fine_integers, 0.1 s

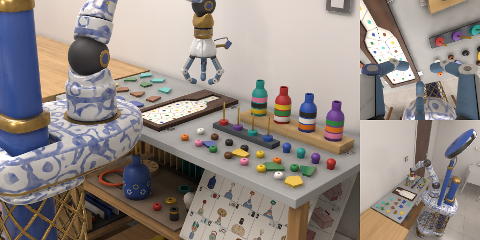R 466 -37 142, 0 0 -100, -75 -67 0, 46, tips 0 -33 136, 26 15 132, -26 15 132. Base. Camera -812 -1275 708, 64 67 -36, 72 -69 0
46641,-3734,14237,28638,-12835,-9,4593,0,-3301,13560,2558,1529,13209,-2615,1487,13194,0,0,0

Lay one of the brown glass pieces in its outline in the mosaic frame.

47071,2709,14214,29699,-10464,-31,2668,0,-2714,13267,2019,1205,12943,-2024,1162,12930,4,16,5
